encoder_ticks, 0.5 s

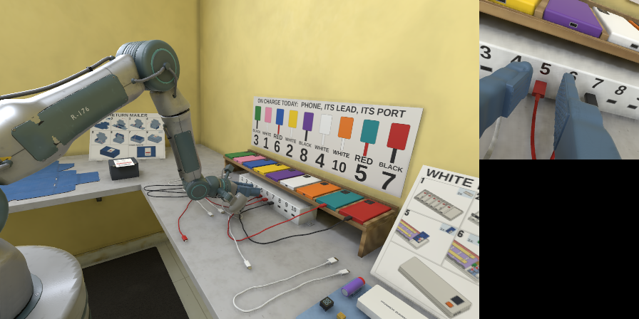R joints -48 55 107 -145 59 -12, 598 457 59, 92 30 -27, 32 -95 3, 28. Torso joints 143. Base. Camera 357 -332 426, 20 94 -28, 98 -20 4
1497,2671,3264,395,2717,1906,28,143,0,0,2048

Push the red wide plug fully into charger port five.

1490,2678,3249,405,2711,1893,28,143,0,0,2048
